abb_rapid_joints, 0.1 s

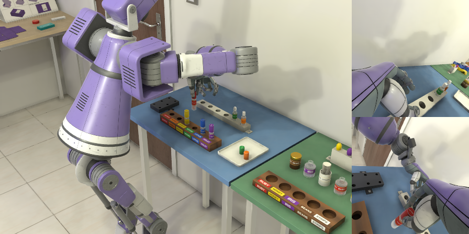R joints 111 34 -112 130 39 -60 78, 391 0 957, 0 -1 -100, 82 58 0, 12, tips 17 34 124, 24 62 125, 6 60 124, -10 43 55. L joints 63 38 -62 76 121 -39 -8, 515 38 902, -33 -78 -53, -92 39 0, 34, tips 15 -22 124, 24 -71 126, 6 -72 126, -10 -40 66. Torso joints 479. Base. Camera -742 -1316 1868, 53 68 -51, 78 -63 -3
T_ROB_R: MoveAbsJ [111.2,34.3,-112.2,129.8,38.6,-60.1,77.8], vmax, fine, tool0;
T_ROB_R: g_MoveTo 11.6;
T_ROB_R: Set_thumb [16.9,34.5,123.7];
T_ROB_R: Set_index [24.1,62.0,125.2];
T_ROB_R: Set_middle [5.7,60.2,124.5];
T_ROB_R: Set_ring [-9.8,43.3,55.4];
T_ROB_L: MoveAbsJ [63.3,38.3,-61.8,76.0,121.2,-39.1,-8.1], vmax, fine, tool0;
T_ROB_L: g_MoveTo 34.1;
T_ROB_L: Set_thumb [14.5,-22.3,124.1];
T_ROB_L: Set_index [23.8,-71.3,125.5];
T_ROB_L: Set_middle [6.0,-71.5,125.6];
T_ROB_L: Set_ring [-9.8,-40.0,65.6];
Set_torso [478.7];
Set_base [0.0,0.0,0.0];

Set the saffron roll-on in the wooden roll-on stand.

T_ROB_R: MoveAbsJ [112.3,27.7,-113.0,126.0,42.4,-50.3,66.6], vmax, fine, tool0;
T_ROB_R: g_MoveTo 0.0;
T_ROB_R: Set_thumb [18.1,52.2,117.7];
T_ROB_R: Set_index [21.0,49.0,120.1];
T_ROB_R: Set_middle [5.7,55.5,122.9];
T_ROB_R: Set_ring [-9.8,43.3,55.3];
T_ROB_L: MoveAbsJ [63.3,38.1,-61.7,75.7,121.3,-39.3,-8.3], vmax, fine, tool0;
T_ROB_L: g_MoveTo 34.3;
T_ROB_L: Set_thumb [14.7,-22.4,124.2];
T_ROB_L: Set_index [23.7,-71.2,125.5];
T_ROB_L: Set_middle [6.0,-71.4,125.6];
Set_base [0.1,-0.1,0.0];
